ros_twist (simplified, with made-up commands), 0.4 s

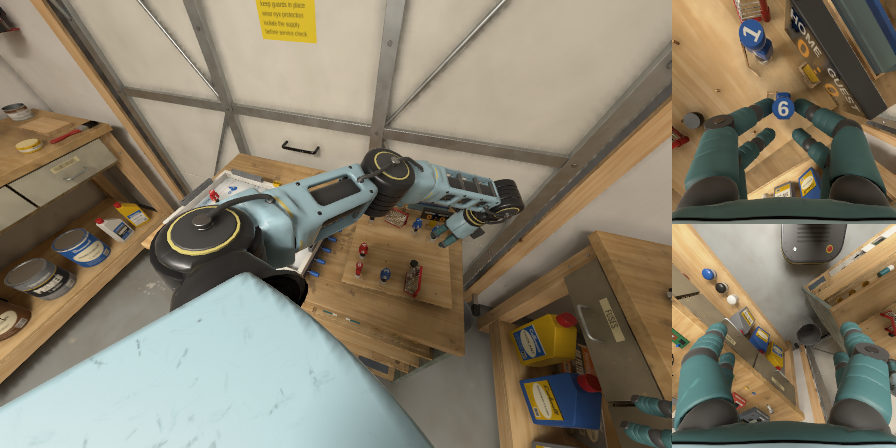R 358 -203 289, 0 0 -100, 0 100 0, 112, tips 19 -66 131, 19 66 131, -19 66 131, -19 -66 131. L 606 200 49, 1 31 -95, 100 0 1, 17, tips 19 17 131, 19 -16 131, -19 -18 131, -19 17 131. Base. Head 53 50. Camera 100 61 602, 38 52 -77, 80 -60 0

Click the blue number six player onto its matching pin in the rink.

right_twist: {linear: {x: 0.000, y: 0.000, z: 0.000}, angular: {x: 0.00, y: 0.00, z: 0.00}}
right_gripper: {position: 0.112}
right_thumb: {thumb_x: 0.000, thumb_y: 0.000, thumb_z: 0.000}
right_index: {index_x: 0.000, index_y: 0.000, index_z: 0.000}
right_middle: {middle_x: 0.000, middle_y: 0.000, middle_z: 0.000}
right_ring: {ring_x: 0.000, ring_y: 0.000, ring_z: 0.000}
left_twist: {linear: {x: 0.000, y: 0.000, z: 0.000}, angular: {x: 0.00, y: 0.00, z: 0.00}}
left_gripper: {position: 0.010}
left_thumb: {thumb_x: 0.000, thumb_y: -0.001, thumb_z: 0.000}
left_index: {index_x: 0.000, index_y: 0.000, index_z: 0.000}
left_middle: {middle_x: 0.000, middle_y: 0.013, middle_z: 0.000}
left_ring: {ring_x: 0.000, ring_y: -0.013, ring_z: 0.000}
cmd_vel: {linear: {x: 0.000, y: 0.000}, angular: {z: 0.000}}
head: {pan: 0.00, tilt: 0.00}
